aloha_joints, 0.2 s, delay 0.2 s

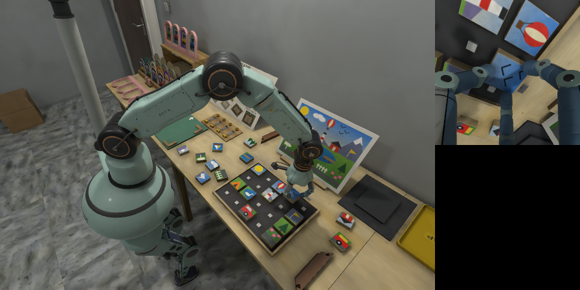R joints 35 48 84 5 43 -44, 461 -341 61, 1 -1 -100, 100 9 0, 43, tips 0 -26 146, 28 14 147, -28 14 147. Torso joints 295. Base. Camera -41 -633 805, 37 63 -69, 85 -53 -4
[0.616, 0.832, 1.459, 0.095, 0.753, -0.774, 0.30, 0.000, -0.026, 0.146, 0.028, 0.014, 0.147, -0.028, 0.014, 0.147, 0.295, 0.000, 0.000, 0.000]

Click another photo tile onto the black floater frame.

[0.613, 0.850, 1.456, 0.096, 0.736, -0.774, 0.20, 0.000, -0.020, 0.144, 0.015, 0.008, 0.143, -0.014, 0.008, 0.142, 0.295, 0.000, 0.000, 0.000]
